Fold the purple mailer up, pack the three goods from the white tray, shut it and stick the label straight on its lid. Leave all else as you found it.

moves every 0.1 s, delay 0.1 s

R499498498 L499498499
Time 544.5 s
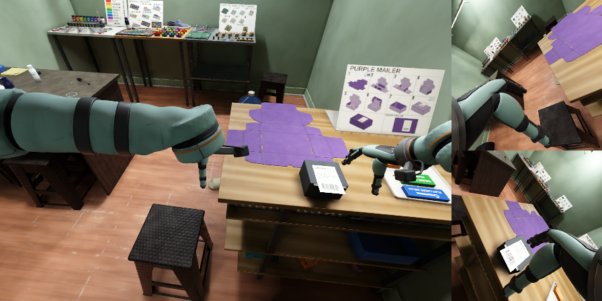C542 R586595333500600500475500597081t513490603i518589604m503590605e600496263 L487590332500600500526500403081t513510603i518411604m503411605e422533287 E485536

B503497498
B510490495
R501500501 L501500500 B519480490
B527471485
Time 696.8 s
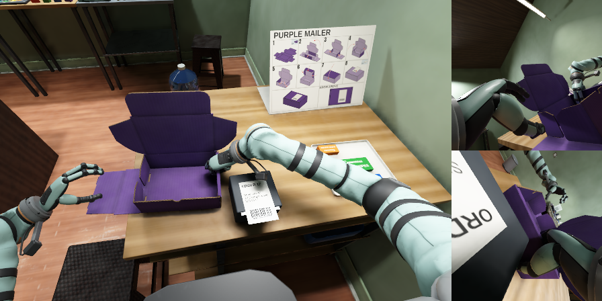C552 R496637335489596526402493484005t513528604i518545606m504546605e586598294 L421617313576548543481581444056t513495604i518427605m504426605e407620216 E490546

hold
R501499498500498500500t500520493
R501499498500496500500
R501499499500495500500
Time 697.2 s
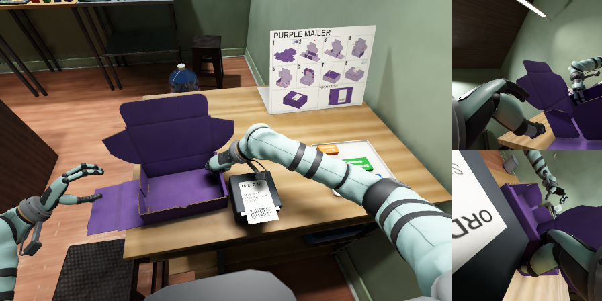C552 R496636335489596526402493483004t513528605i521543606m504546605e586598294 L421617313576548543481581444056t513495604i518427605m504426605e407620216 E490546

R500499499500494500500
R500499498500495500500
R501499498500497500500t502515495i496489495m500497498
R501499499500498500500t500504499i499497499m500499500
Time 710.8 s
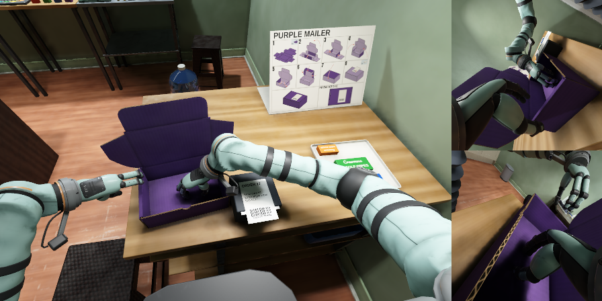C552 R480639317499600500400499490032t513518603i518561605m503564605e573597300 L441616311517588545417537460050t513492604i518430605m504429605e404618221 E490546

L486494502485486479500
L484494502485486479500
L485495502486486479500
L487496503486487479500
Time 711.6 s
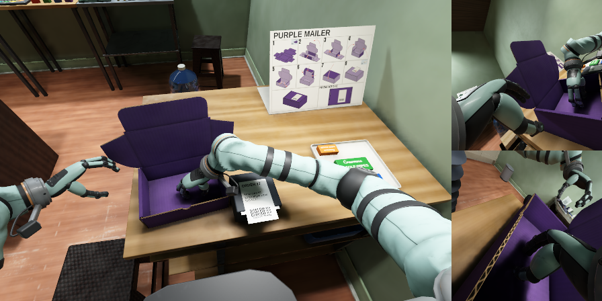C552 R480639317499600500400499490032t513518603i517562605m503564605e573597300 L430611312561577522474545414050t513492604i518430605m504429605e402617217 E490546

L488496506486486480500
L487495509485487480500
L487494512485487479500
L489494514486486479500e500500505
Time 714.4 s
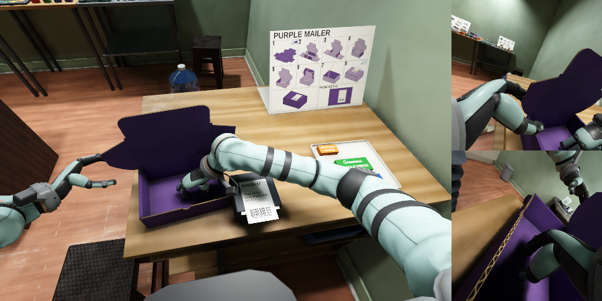C552 R480639317499600500400499490032t513518603i518561605m503564605e573597300 L433607315588538528531500405051t513492604i518429605m504428605e373584214 E490546

L516501487500498500500
L519499490500495500500m500503500
L521498494500493500500i500503500
L522497499500491500500i500503501m500501500
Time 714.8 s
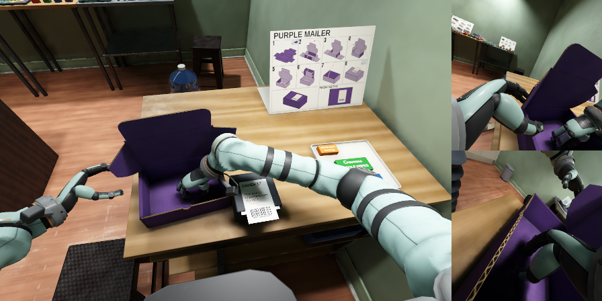C552 R480639317500600500400500490032t513518603i518561605m503564605e573597301 L439608310587538532534500406051t513492604i518427605m503429605e380595206 E490546

L523496503500489500500i500504501
L524495506500488500500
L525495510500485500500m500499500
L525496514500483500500
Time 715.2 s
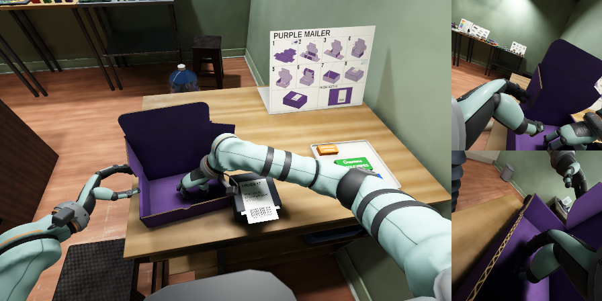C552 R480639318500600500400500490032t513518603i517561605m503564605e573597301 L448607311580538546549500413050t513492604i517429606m503430605e401614205 E490546

L523496517500483500500i501503500e564525516
L521497519500483500500e556516518
L517499519500483500500e554510516
L514499518500485500500e549506515
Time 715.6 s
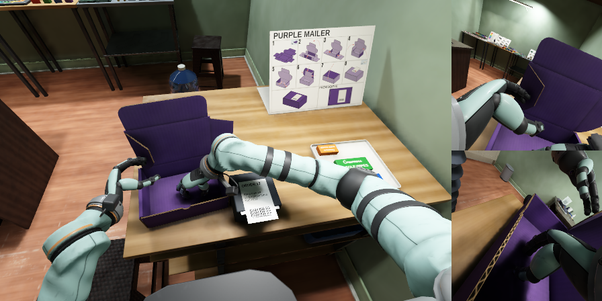C552 R480639318499600500400499490032t513518603i517561605m503564605e572597301 L456606318565538566571500429049t513492604i518431606m503429605e429626210 E490546

L512500518500488500500i501499499e533502516
L508501517500491500500e517501516
L504500513500495500500i500498499e505500513
L502500508500498500500i500497500e499500509
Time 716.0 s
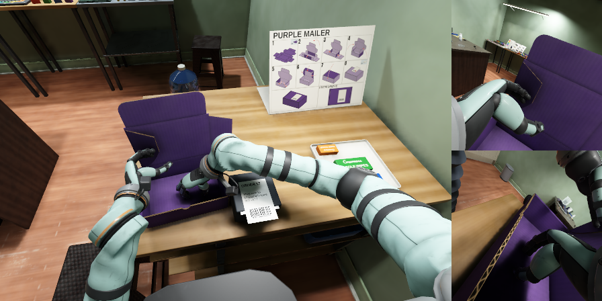C552 R480639317499600500400499490034t513517604i517562605m503565605e572597301 L460606326551538577583500445049t513492604i518432605m503429605e443628217 E490546

L501499503500499500500e499500505
L500499501
Li500497500
hold
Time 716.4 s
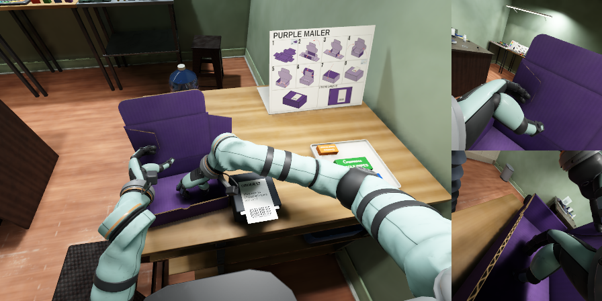C552 R480639317500600500400500490037t512515604i517562605m503565605e572597301 L460606328549538578585500447049t513492604i518431605m503429605e443628219 E490546

hold
L499499498500501500500i500497501
L498499492500505500500e481500495
L495499484500509500500i499497501e466499489
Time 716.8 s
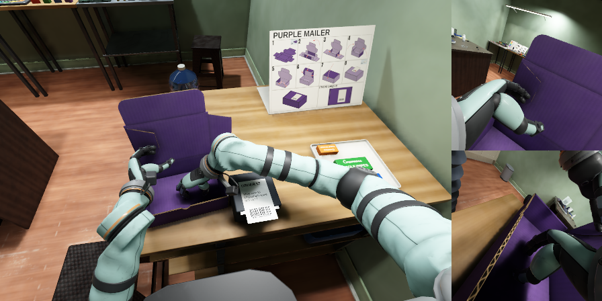C552 R480639317500600500400500490037t512514604i517563605m503566605e572597301 L460606327551537578584500445050t513492604i518429605m503429605e443628219 E490546

L490499477500513500500e454495482
L485500473500517500500
L480501474500521500500
L477501478500523500500i500500499
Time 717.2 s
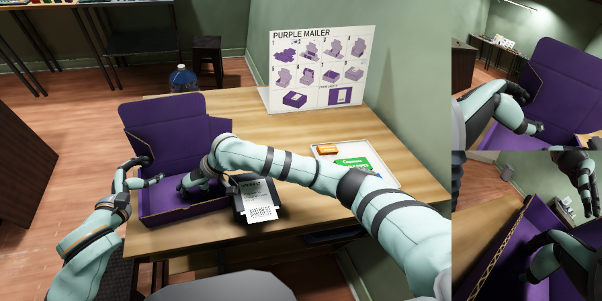C552 R480639317500600500400500490037t512514604i517563605m503566605e572597301 L456606317566538565570500428051t513492604i517427606m503429605e423625212 E490546

L475501485500521500500i501502499
L474499492500518500500
L476498498499514500500
L481498501500509500500
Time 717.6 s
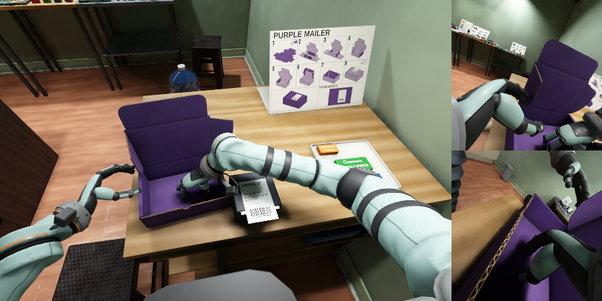C552 R480639318500600500400500490037t512514604i517562605m503565605e573597301 L446607310582538542545500411050t513492604i518429605m503429605e389606207 E490546

L490499501500504500500
hold
L501499500
hold
R502499500 L501499497501502503500t500497500i500503500m500503500
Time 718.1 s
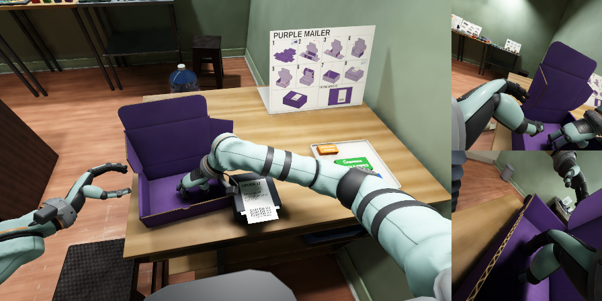C552 R480639317500600500400500490037t512514604i518562605m503565605e572597301 L442606310585538537540500408050t513492604i518429605m503429605e379595208 E490546

R502478500 L503499489505510511500t500495500m500501500
R501455499t500500501i500502500m500500501 L507499483508517518500t500499500i500501500
R501444499500501500500t500499500i500502500m500501500 L512500481510520522500t500498500i500502500m500501500
R503445500500505502500 L516501484510521522500t500500501i500501500m500502500
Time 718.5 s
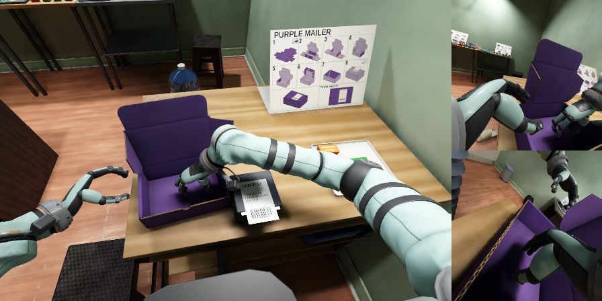C552 R481630317500600500400500490042t513512604i517566605m503567606e574592303 L444607305583549528526512404045t513489604i518432605m503431605e374585209 E490546

R506451502501516506500e513485505 L520502490509520522500t500499500
R508455503502525510500t500505500i500496500m500495500e517493499 L524502497509520523500
R508455504503528511500i500495500e516493499 L525503501509520523500
R507454505503529511500i500495500m500495500e509491501 L524504504509520522500
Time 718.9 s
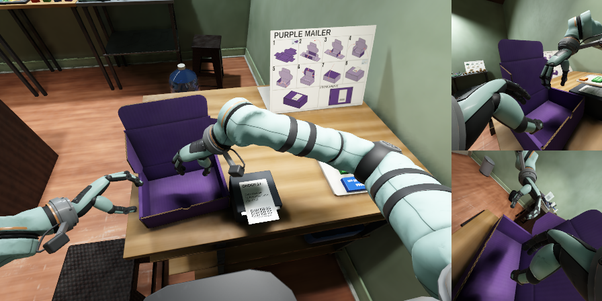C552 R482607318492600503401492513042t513512604i517567605m503567605e579584307 L452609301568572514489529405044t513489605i518432605m503432605e368572221 E490546

R505455505503529511500t500501500i500499500m500499500 L523506505509520522500t500501500
R502457505504529511500t500507499i500496499m500497499 L520509505509520522500
R497456507506529510500t500502500i500498500m500498500 L518512506509520522500
R493456509507529508500t500505499i500496499m500497499 L516514507509520522500
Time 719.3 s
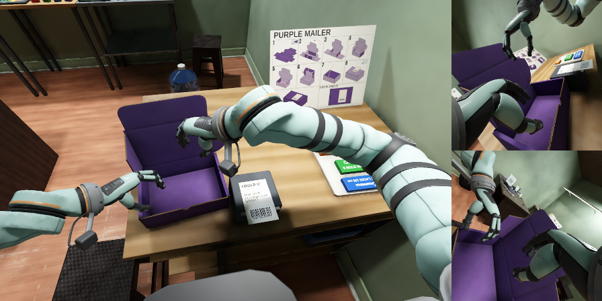C552 R484588321480597515419475553033t513517604i517562605m503562605e580579309 L460614303543590509450531419044t513489604i518432605m503432605e370568240 E490546

R490458510508529507500t500498500i500500501m500500501 L514515508509520522500
R488462512509529507500t500499500m500501500 L512516508509520522500
R487470516510526507500m500501500 L511517506510520522500
R487481520511522507500 L510520506509518520500
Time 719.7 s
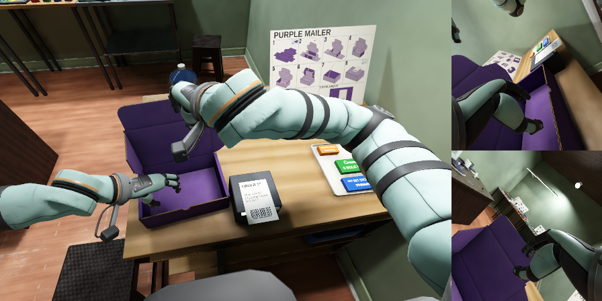C552 R480569327480591536453459578029t513519604i517561606m503561606e565568316 L465621307514598513420519443044t513489604i518432605m503432605e376566257 E490546

R489494525511516505500 L507525507506514516500
R492503525509510503500 L505528506504509510500
R496504514 L503526505502504505500
R500502503 L500521503
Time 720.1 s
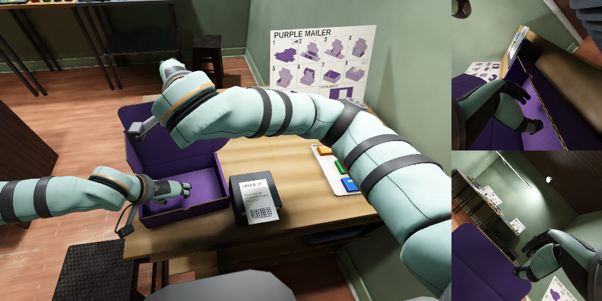C552 R475565338484583554477444579030t513519604i517561606m503561605e555566316 L468633310494597523407503464044t513489604i518432605m503432605e383570267 E490546

R501500499 L500514500
L501508499
L500508499
L499508500t501499500
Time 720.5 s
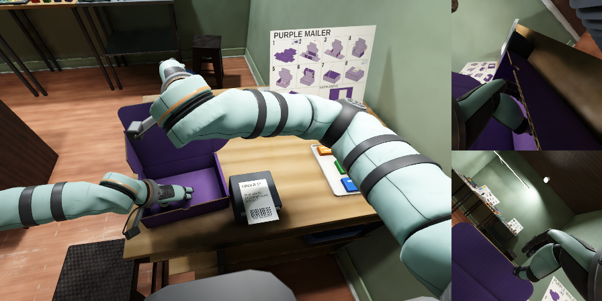C552 R474566340484582555477443579030t513519604i517561606m503561605e555566317 L468639312493597524406502465044t512490604i517433605m503432605e385574268 E490546

R501500501500500500500 Li501498501
hold
R500499501 L499508500500500500500t502498500i502498501
Lt503498501
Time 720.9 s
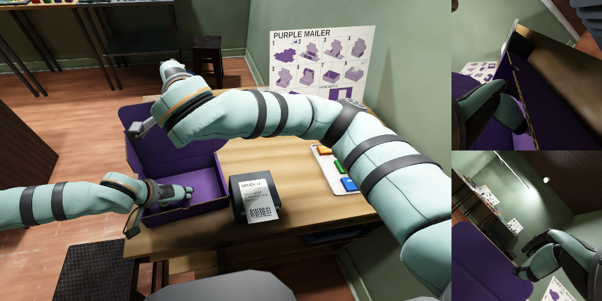C552 R474566340484582555477443579030t513519604i517561606m503561605e555566317 L468639312493597524406502465045t511490604i517434605m503432605e385574268 E490546

Lt503497501i502497501
hold
Li502497501
R501499501 Li502496501
Lt503497500
hold
Lt503497500i503496501
Lt504497500
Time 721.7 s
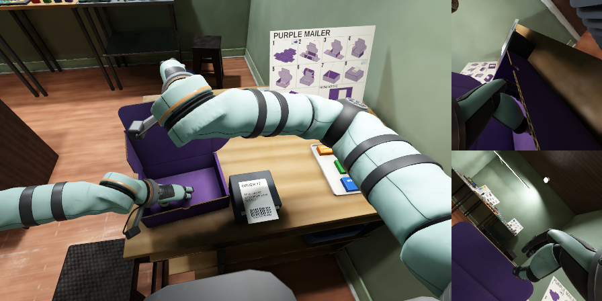C552 R474566340484582555477443579030t513519604i517561606m503561605e555566317 L468639312493597524406502465044t512490604i517434605m503432605e385574268 E490546

Li503495501
R500503501 Lt503496500
R499507501i500497499m500499500 Lt503496500
R500509501t500504500i500493499m500495500
R501510501
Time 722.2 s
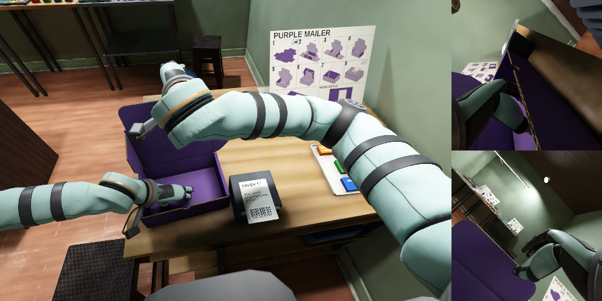C552 R474568340484582555477443579030t513519604i517560606m503561605e555567317 L468639312494597524406503465044t513489604i518433606m503432605e385574268 E490546

R501511500m500495500 Li502495500
R501510499t500503500i500497500m500495500
R501510499t500503500 Li502494500
R502510500t500503500i500498500m500496500
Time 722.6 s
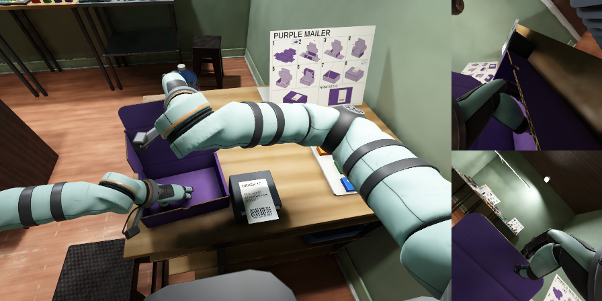C552 R474573340484582555477443579020t513522604i517554605m503555605e556570317 L468639312494597524406503465044t513489604i518433605m503432605e385574268 E490546

R502507500t500503500i500496500m500495500e503500500
Rt500504500m500495500
Ri500496500m500495500
Rt500504500i500496500m500495500
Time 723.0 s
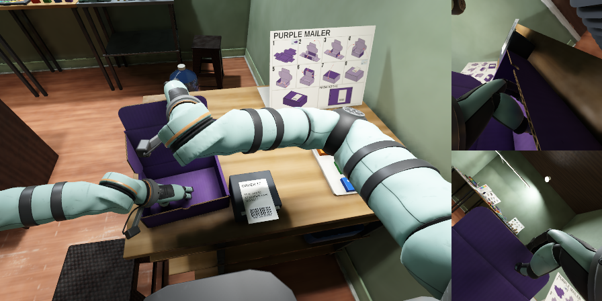C552 R474576340484582555477443579012t513526604i517551605m503550605e557571316 L468639312493597524406502465044t513489604i518433605m503432605e385574268 E490546

Rt500504500i500496500m500495500
Rt500504500i500495500m500495500
Rt500504499i500497499m500499499
Rt501511496i500493497m500498498 Lt504496501i501494501
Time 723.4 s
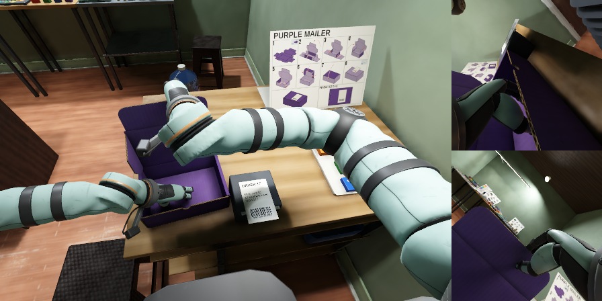C552 R474576340484582555477443579005t513528605i517548606m503544606e557570316 L468639312493597524406502465044t513489604i518433605m503432605e385574268 E490546

Rt502519492i499489494m501496497
Rt502519492
Rt502519492i499491496m501494497
Rt502518493m500494497
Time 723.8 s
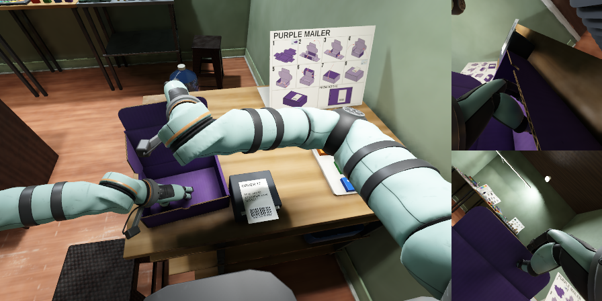C552 R474576340484582555477443579000t513531604i517544604m504544604e557571316 L468639312493597524406502465044t512489605i518433606m503432605e385573268 E490546

Lt504497500
hold
R503499495506500502500
R505500488514500505500
R506502485518500506500 Lt504497499
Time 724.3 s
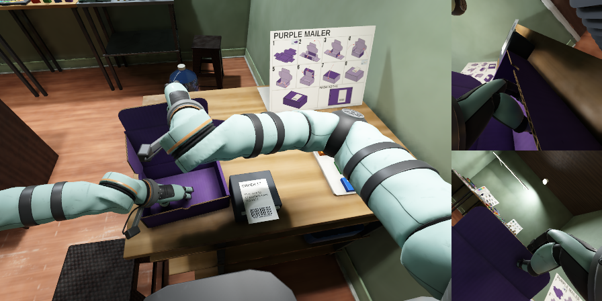C552 R474576339483578560478438575000t513531604i517544604m504544605e557571316 L468639312493597524406502465043t512489605i518433606m503432605e385573268 E490546

R506503485519500506500e504509497
R505505487519500505500e503507498 Li502493500
R505507490518500505500e502507497
R504508491515500504500e501508497
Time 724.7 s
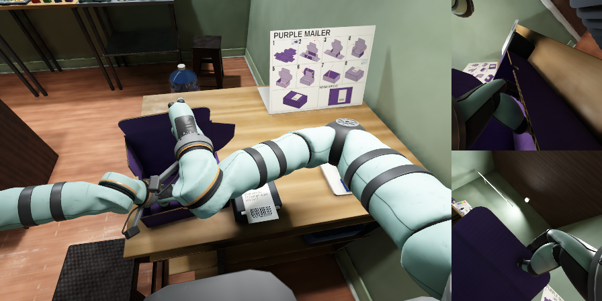C552 R476577333477557579484417554001t513531604i517545604m504544605e559576315 L468639312494597524406503465043t513488604i517433605m503432605e385574268 E490546

R504510493511500503500e500508497
R503511494509500503500e500508497 Lt503500501e502502502
R503512495509500503500e499508496 Lt503501501
R502514497508500502500t502514494i500488496m500491496 Li503493500
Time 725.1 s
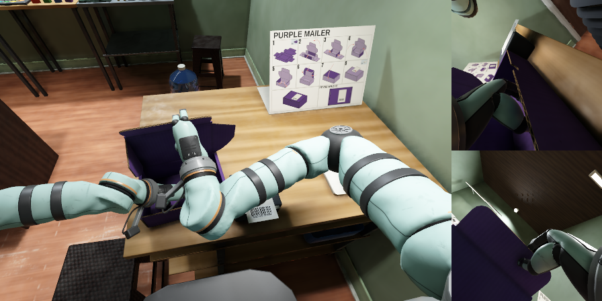C552 R477579329474540588489409539000t513534603i516546604m504545605e559580314 L468639313494597524406503465041t513486604i517432605m503432605e385573269 E490546

R502516498507500502500 Lt503502501
R502517499507501502500t501510496i500487495m501489495
R501518501507501501500t501509497m502490495 Lt503503501
R501515502504500501500t500504498i500495498m501495498 Lt503504501
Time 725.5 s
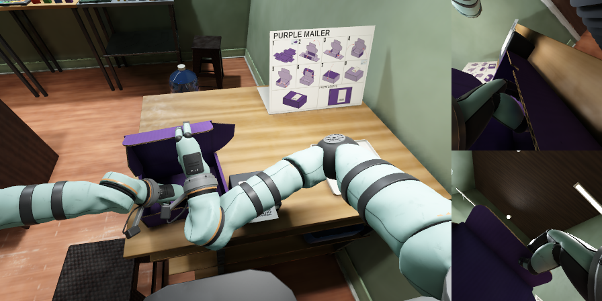C552 R478585327473528592493404527000t513536603i517546605m503546606e559584312 L468639313493597524406502465041t513486604i518432605m503432605e385573269 E490546

R500510502t500502499i500501500m499501500
R499508502t500502499i500503501m499502501 Lt503505501i502494501
R500509501i500501500
R500510501t500501499i500500499m499499499 Lt502505501
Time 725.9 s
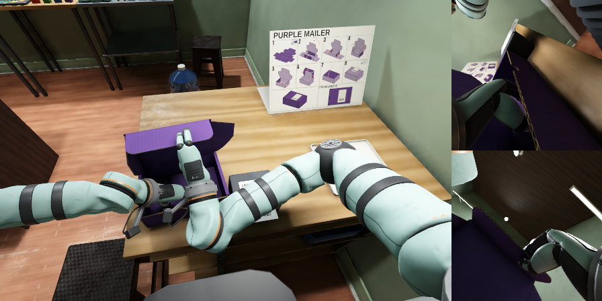C552 R477588326473525593494403524002t513535603i517549606m503549607e558586310 L468639313493597524406502465042t513487604i518432605m503432605e385573269 E490546

R500511502t500500499i500499499 Lt502505501
R500512503t500493500i500505499m499505498e499501499
R500513505498500499500t500492501i500503499m500504498 Lt502506500
R499513507t500487501i500506499m501506497
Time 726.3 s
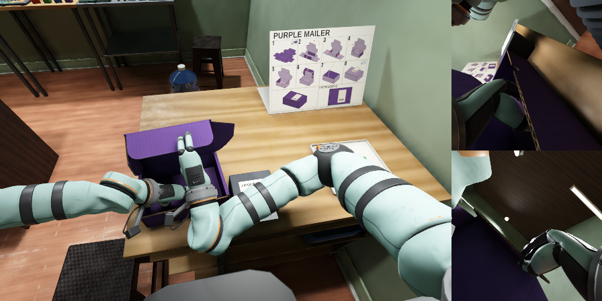C552 R477593326473525593493403524009t513532602i517553605m502554606e558588309 L468639313493597524406502465042t513487605i518433606m503432605e385573269 E490546

R499514507498500499500t500493502i501503500m501502498 Lt502507500
R498513508497500499500t500490501i501507499m501505498 Li502493500
R498511509496500499500t500496501i501504500m502501499 Lt502507501
R498510509496500499500t500493500i501506499m502503498
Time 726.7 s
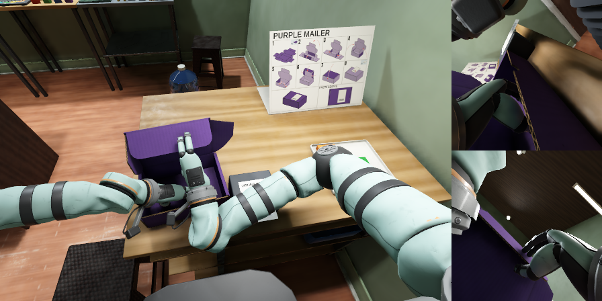C552 R477598329473527592493404526030t513521604i517562605m502564605e557589309 L468639313493597524406502465042t513488604i518433605m503432605e385573269 E490546

R498508507497501499500t500496500m502500499 Lt502508500
R498506505t500495500i501503499m501500499 Lt502508500
R499504503498500499500t500496500i501502500
R501498497496500499500i500501500m500497500 Lt502508500
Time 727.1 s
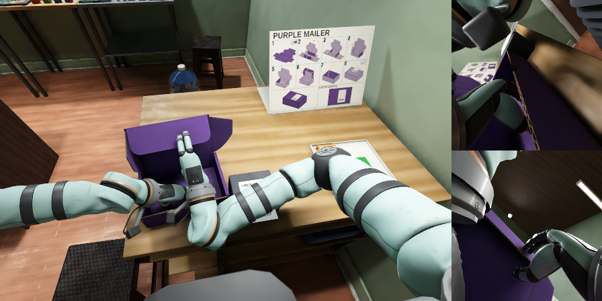C552 R476601331473529592492404528041t513516604i518568604m504570604e557589308 L468639313493597524406502465043t513488604i518433605m503432605e385573269 E490546

R503491491494500498500t500497500
R504487489493500498500m500496500e504496502 Li502492500
R504485489493500498500t500497501i500500501m500496501e502496503
R502482493489500497500t500498500i500499501m499497501 Lt502509500
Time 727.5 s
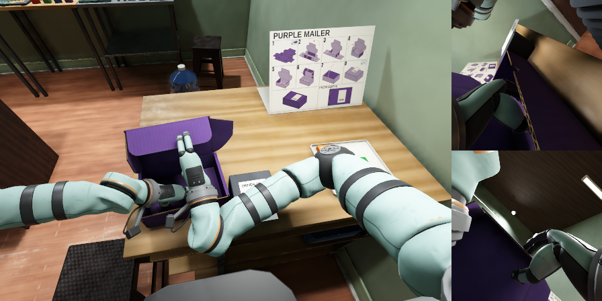C552 R478596326474537589490407536044t513513604i518569604m504569604e558589309 L468639313493597524406502465043t513488604i518433605m503432605e385573269 E490546

R501479498485501495500t500498500m499498501
R500478502483501495500i499499500
R499479505483500495500t500498500m499500500e499494503
R504475508479500494500t500497500i500502500m500503500e500494503
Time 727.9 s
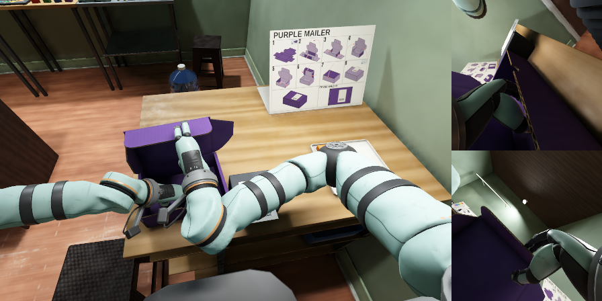C552 R478588325478559578484419556045t512511604i518569605m504567605e559587309 L468639312493597524406502465043t513488604i518433605m503432605e385573269 E490546

R512470511474500493500i500502500m500504500e500499500 Lt501510501i501492501
R520474513473498495500e507501499
R526482516474497500500e518498500
R532491519476496509500e538498497
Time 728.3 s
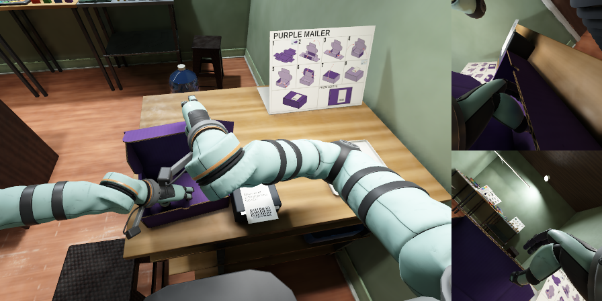C552 R485578329482585549477448582050t512508604i518570605m503570605e560586310 L468639312493597524406502465043t513488605i518433606m503432605e385573269 E490546

R536500521478494517500e558503488
R538505521479494521500 Lt502511500
R539506521480494522500
R536510521481494523500 Lt502511500i502491500
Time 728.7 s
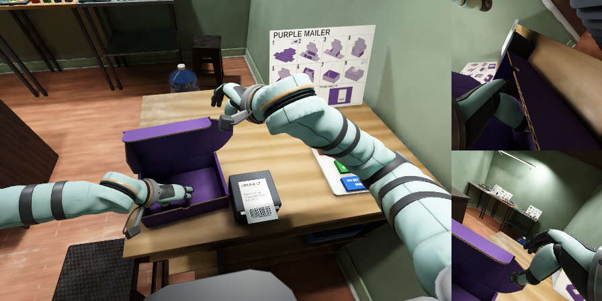C552 R499579337456588515479473594050t512508604i518570605m503571605e582587304 L468638312493597524406502465043t513489605i518433606m503432605e384573269 E490546

R532515520482494524500
R527524518483495525500e518530459 Lt502510499i502492500
R523534516485497527500e505536458 Lt501498500i501500500m500501500
R518537513486498527500e496535462 Lt501489499i500505499m500503499
